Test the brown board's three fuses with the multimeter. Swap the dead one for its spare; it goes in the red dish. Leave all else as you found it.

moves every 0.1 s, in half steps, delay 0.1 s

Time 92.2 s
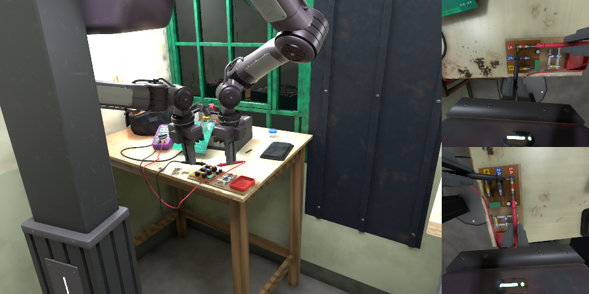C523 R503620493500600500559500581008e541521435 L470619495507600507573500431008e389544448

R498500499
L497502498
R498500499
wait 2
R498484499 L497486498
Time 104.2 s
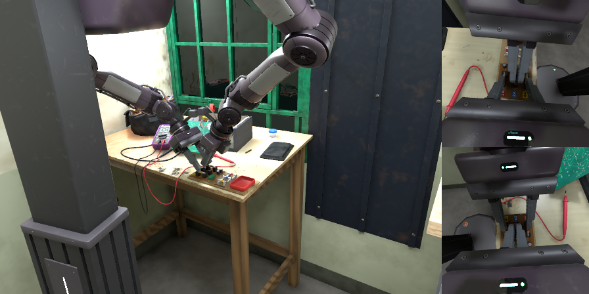C523 R481623501459586530559500581004e544523427 L481625502553576461440500420046e400536481

R519486486
R538482470
R559482453
R574490442
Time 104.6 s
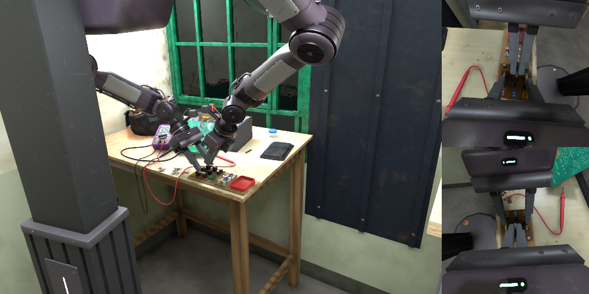C523 R487620496460587530559500581004e550518420 L481625502553576461440500420046e400536481

R576500438
R572508441
R567516444
R547532460
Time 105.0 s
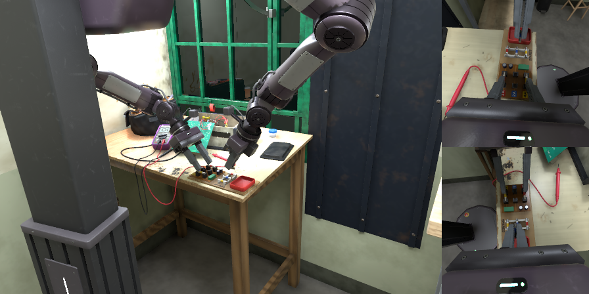C523 R504620483459586530559500581004e557512408 L481625502552576461440500420046e400536481

R522546481e493510507
R505544496
R499528502
R498514499
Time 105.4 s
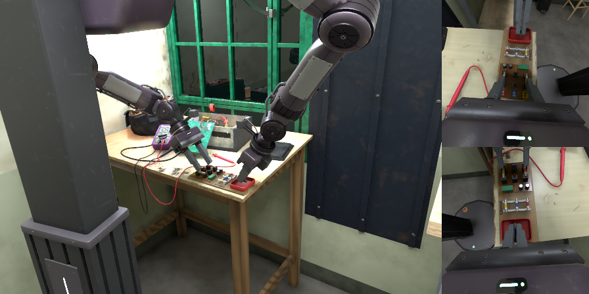C523 R509629479459586530559500581004e555515410 L481625502552576461440500420046e400536481

hold
hold
R498500499500500500510
R498500499500500500509
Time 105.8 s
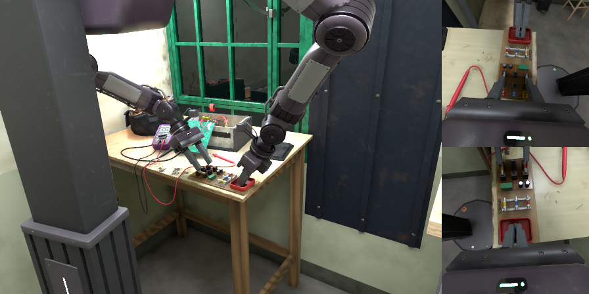C523 R509630479459586530559500581004e555515410 L481625502552576461440500420046e400536481

hold
hold
hold
R499490502
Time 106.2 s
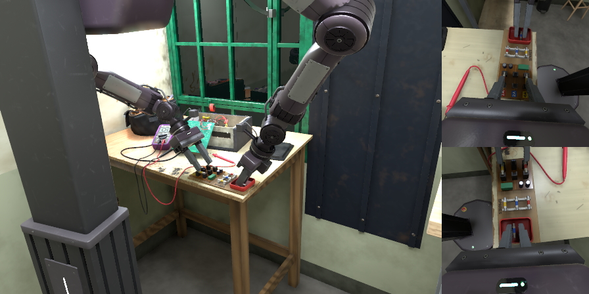C523 R509630479459586530559500581013e555515410 L481625502553576461440500420046e400536481

R499478502
R490468510
R478462521
R465472534
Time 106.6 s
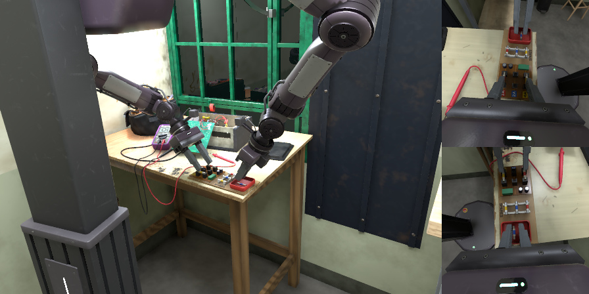C523 R507624481459586530559500581013e556513410 L481625502552576461440500420046e400536481

R456492543500502500500
R460508538
R474516521
R487512508
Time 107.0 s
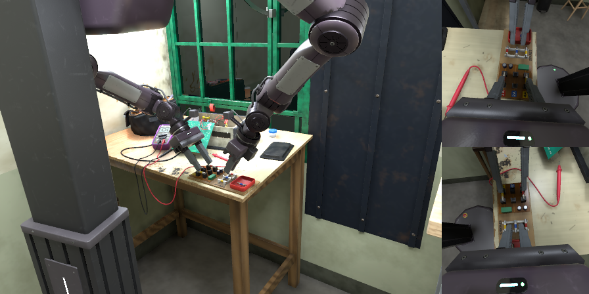C523 R499624489460586530560500580013e553517415 L481625502553576461440500420046e400536481

R496506499
hold
hold
R498506503
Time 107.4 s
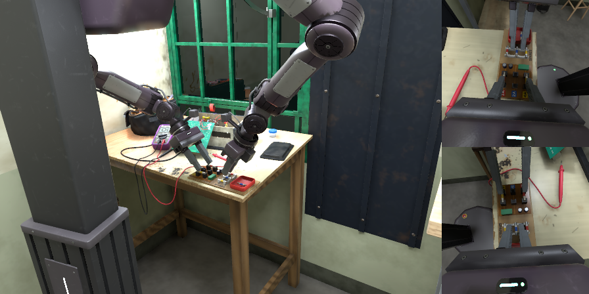C523 R498625489460586530560500580013e552517415 L481625502553576461440500420046e400536481

R497512505
R495516504
R496516502
R497514501
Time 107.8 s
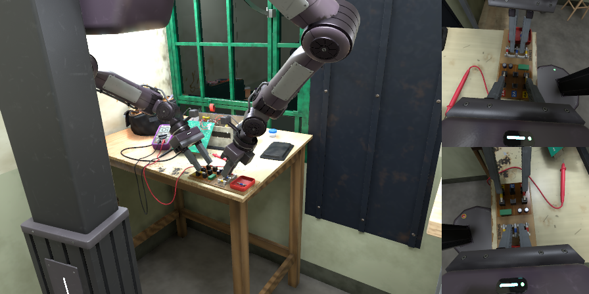C523 R498628490460586530559500580013e550519417 L481625502553576461440500420046e400536481

R500510500
hold
R499502502
hold
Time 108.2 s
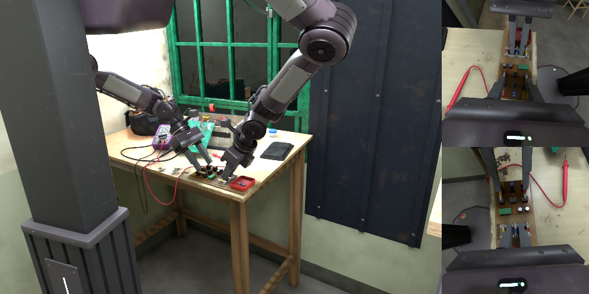C523 R498630490460586530560500580013e549520417 L481625502553576461440500420046e400536481

hold
hold
R500500500500500500486
hold
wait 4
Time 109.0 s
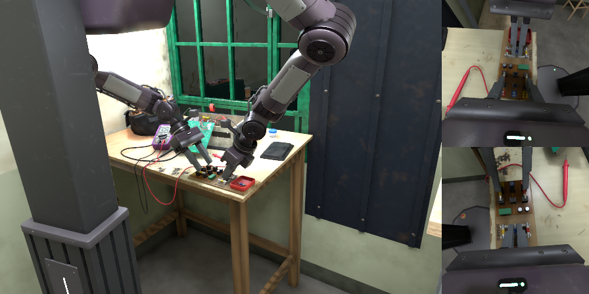C523 R498630490460586530560500580005e549520417 L481625502553576461440500420046e400536481

R500492500
R500480500
R491468506502500501500
R477456516504500505500
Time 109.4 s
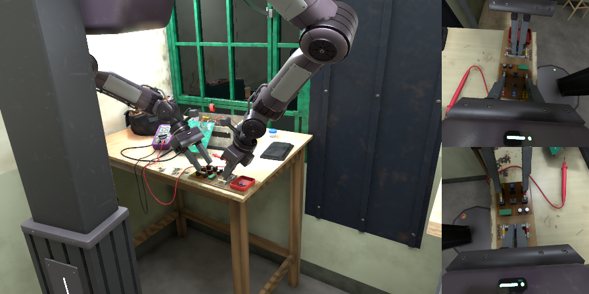C523 R497627490460586530560500580005e551519416 L481625502553576461440500420046e400536481

R459462528508500510500
R441482540511500515500
R438500540510500514500e474522528
R451512532508500510500
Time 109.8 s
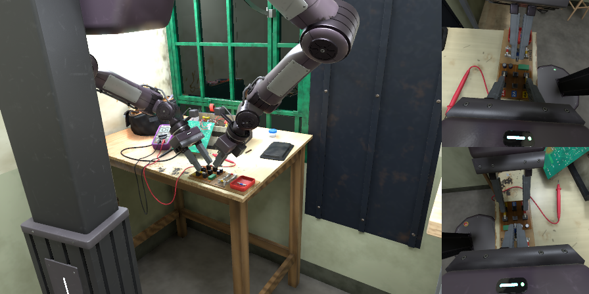C523 R487621497452580536560500580005e548521419 L481625502553576461440500420046e400536481

R467516523
R479518512
R490514508500500500500
hold
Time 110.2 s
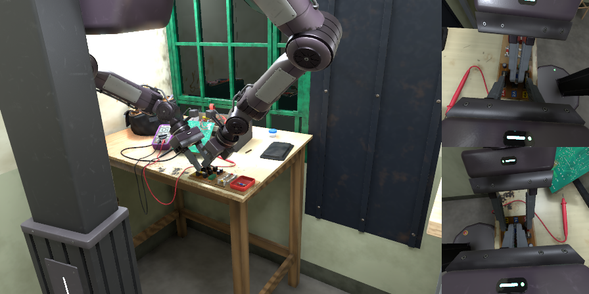C523 R481624502450578538559500580005e543524423 L481625502553576461440500420046e400536481

hold
hold
R500504500504500505500
R502508501506500509500
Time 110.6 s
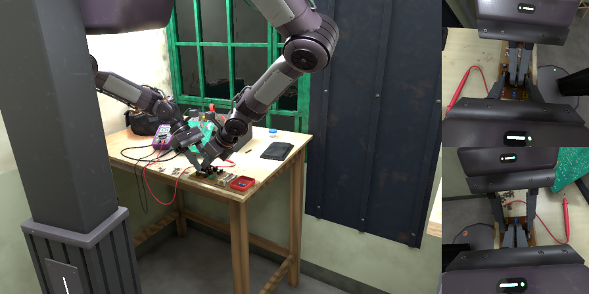C523 R480625502448577538559500580005e543525423 L481625502553576461440500420046e400536481

R503506499505500506500
R502504497
R506504495
R509504494497500498500
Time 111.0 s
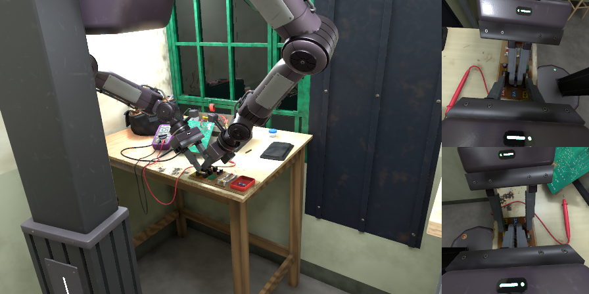C523 R481626502446574540559499580005e543525422 L481625502553576461440500420046e401536481

R507506493493500493500
R505510496490500486500
R505512496488500482500
R502514497486500481500
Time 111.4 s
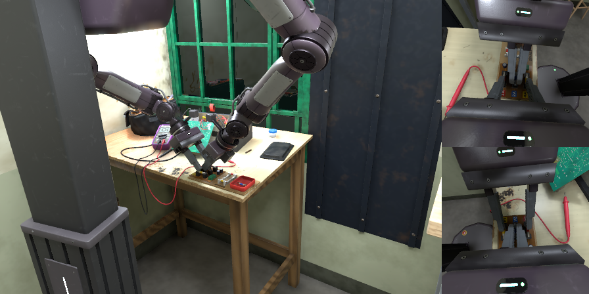C523 R481627502452580536559499581005e543525424 L481625502553576461440500420046e401536481

R501516498487500484500
R501518498489500488500
R501518498
R501518498
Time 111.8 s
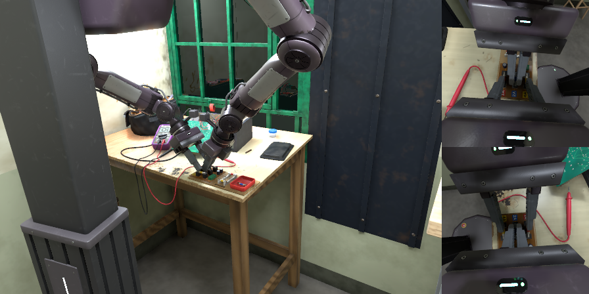C523 R481628502459586531559500580005e541525428 L481625502553576461440500420046e401536482

hold
hold
R501510498
R501502498
R501500498
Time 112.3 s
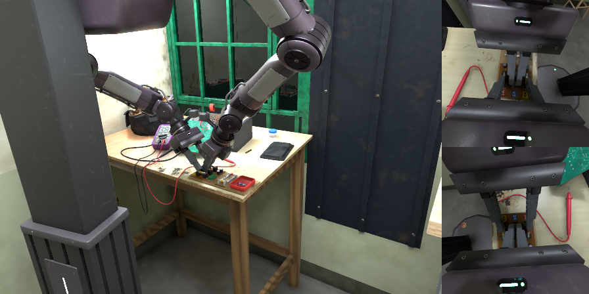C523 R481628502459586530559500580005e541525427 L481625502553576461441500420046e401536481

R501498498
hold
L493518495
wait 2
R500498500499500497510
R500498500499500497509
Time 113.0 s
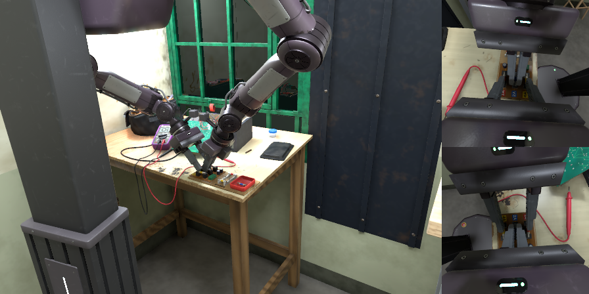C523 R481628502459586530560500580005e541525427 L481625502553576461441500420046e400536481

hold
hold
hold
hold
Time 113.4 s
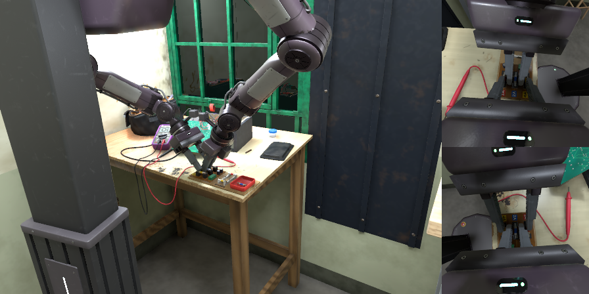C523 R481627502460587530560499580014e541525428 L481625502553576461441500420046e400536481

R501496498 L493514495
R501488498 L493508495
R505478496 L492498497
R510470490 L488482499
R517462482 L481462506e481506489
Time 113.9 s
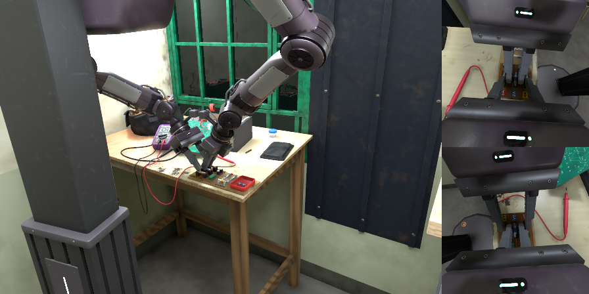C523 R482624501460587530560500580014e544523425 L480625502552576462441500419046e398537480

R523456477 L471448517
R521464480 L471456517
R510484490 L484478509
hold
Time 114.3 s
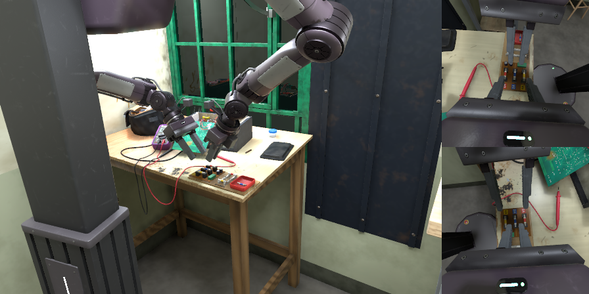C523 R487616497460587530560499580014e550519421 L476616505552577462441500419046e393538479

hold
R500500500
R501494498503500499540 L498496499503500499540
R505486496505500496540 L495488504510498500540
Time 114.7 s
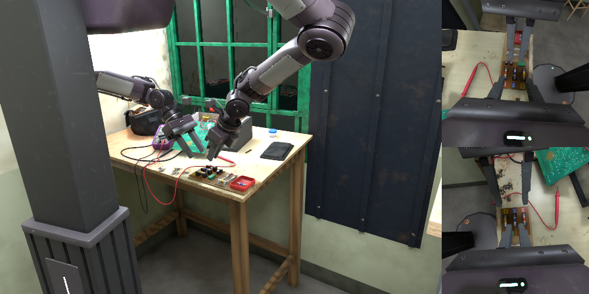C523 R487616498460587530560499580014e550518420 L476616505552577462441500419046e393538478

R512474494510500492540 L489474512520498499540
R518458491518500488540e528474473 L482458522531496497540
R524448490521500483540 L479450527538496497540
R526444491522500481540 L477446526543496498540
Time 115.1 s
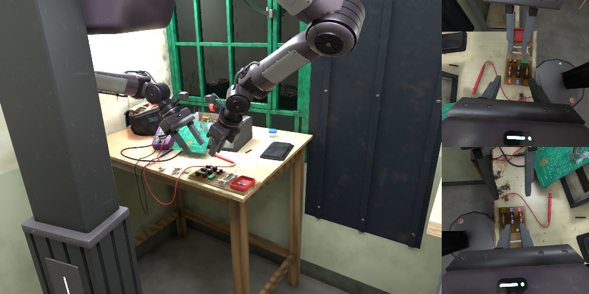C523 R491609497466586539559487580033e556513414 L473609509553582478443516419076e382540471

R522454493519500486540 L481452524536496498527
R515468496514500490540 L489466516524498497500
R508484498508500496540 L495482511514498497500
hold
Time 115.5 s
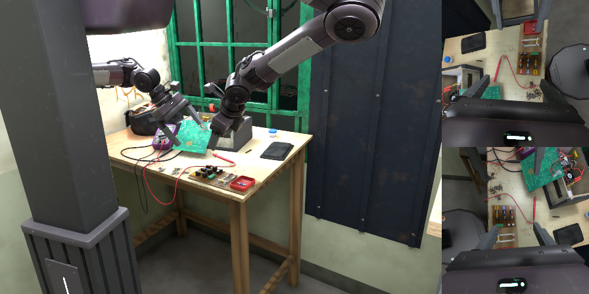C523 R495600495475583550557471577091e559509408 L470600514555584499445535424110e373540465

R497498501
R497498498501500498500
hold
hold
